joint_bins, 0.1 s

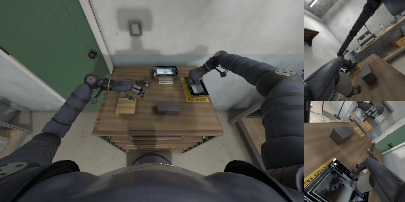R joints 83 36 -106 44 -40 73 74, 624 -282 83, 7 1 -100, -17 99 0, 5, tips 16 35 124, 23 56 125, 8 55 125, -10 43 56, -22 42 51. L joints 26 38 -27 106 106 -68 -59, 446 79 172, 0 -56 -83, 0 83 -56, 45, tips 15 -17 124, 23 -77 126, 6 -77 125, -10 -40 66, -22 -39 60. Torso joints 795. Base. Head 0 56. Camera 121 0 614, 56 0 -83, 0 -100 0

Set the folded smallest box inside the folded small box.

133 131 128 133 127 129 132 54 127 123 128 128 134 128 127 133 128 128 129 130 128 128 129 128 128 128 128 128 128 128 119 128 128 128 128 128 128 128 128 128 128 128 128 128 128 128 128 128 128 128 128 128
